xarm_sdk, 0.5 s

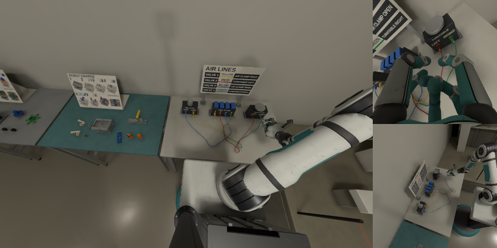R 505 -329 183, 83 5 -56, -56 -3 -83, 29, tips 0 -27 147, 23 -8 146, -10 -14 110, 13 -19 86, -23 -7 146. Base. Camera 9 190 940, 51 5 -86, 9 -100 0
arm.set_servo_cartesian([505.5, -328.8, 183.1, -124.2, 0.3, -86.5])
arm.set_gripper_position(154)
arm.move_thumb(0.0, -26.6, 146.8)
arm.move_index(23.3, -7.6, 146.3)
arm.move_middle(-10.0, -14.3, 110.4)
arm.move_ring(13.4, -18.7, 86.2)
arm.move_little(-23.2, -7.1, 146.4)
base.move(0.0, 0.0, 0.0)

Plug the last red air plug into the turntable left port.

finish()
